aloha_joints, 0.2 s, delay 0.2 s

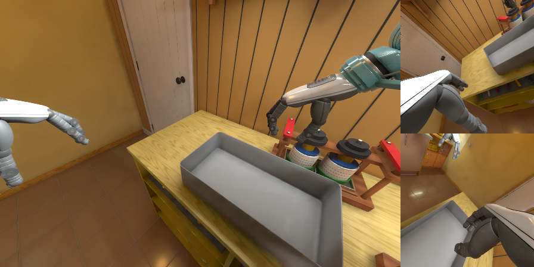R joints 113 74 -65 121 110 -82 5, 414 -257 298, 1 -1 -100, 67 74 0, 40, tips 15 19 124, 21 74 126, 4 74 126. L joints 148 72 -99 130 103 -77 34, 403 240 303, 1 0 -100, -89 45 -1, 94, tips 15 8 124, 21 -101 126, 4 -101 126. Torso joints 237. Base. Head -8 36. Camera 184 -12 486, 80 -11 -59, -14 -99 0
[2.575, 1.264, -1.721, 2.269, 1.805, -1.341, 0.600, 0.98, 0.015, 0.008, 0.124, 0.021, -0.101, 0.126, 0.004, -0.101, 0.126, 1.976, 1.287, -1.139, 2.113, 1.914, -1.424, 0.092, 0.41, 0.015, 0.019, 0.124, 0.021, 0.074, 0.126, 0.004, 0.074, 0.126, 0.237, 0.000, 0.000, 0.000, -0.140, 0.627]

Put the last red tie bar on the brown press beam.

[2.567, 1.267, -1.727, 2.274, 1.797, -1.334, 0.600, 0.98, 0.015, 0.008, 0.124, 0.021, -0.101, 0.126, 0.004, -0.101, 0.126, 1.992, 1.273, -1.129, 2.157, 1.928, -1.427, 0.165, 0.42, 0.015, 0.018, 0.125, 0.021, 0.074, 0.126, 0.004, 0.074, 0.126, 0.239, 0.000, 0.000, 0.000, -0.141, 0.627]
